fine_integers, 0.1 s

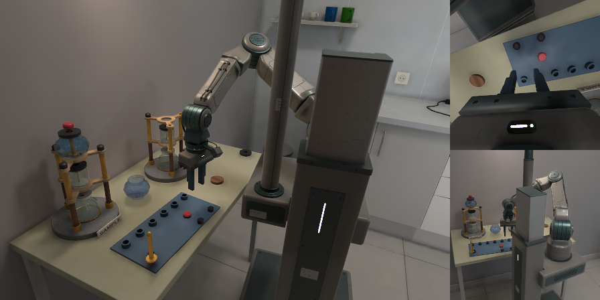R -83 381 102, 1 1 -100, -93 36 0, 36. Base. Camera -848 70 622, 86 25 -44, 30 -95 4
-8319,38103,10227,-17684,25867,24,3600,0,0,0

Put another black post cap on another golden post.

-8389,34707,7113,-17465,26041,-12,3600,-5,1,-2
